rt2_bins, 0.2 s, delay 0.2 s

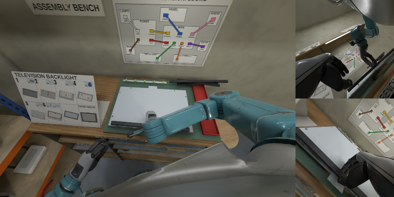R 344 -121 73, 0 0 -100, 92 -39 0, 14, tips 16 33 124, 21 62 125, 5 62 126. L 302 99 112, 56 -66 -50, -33 38 -87, 20, tips 15 -29 124, 21 -64 125, 4 -64 125. Base. Head -20 52. Camera 113 -26 619, 58 -21 -79, -34 -94 0

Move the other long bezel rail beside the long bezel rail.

0 137 109 142 128 128 128 255 128 128 128 128 128 128 128 128 128 128 128 128 128 128 128 201 128 128 128 128 128 128 128 128 128 128 128 128 128 128
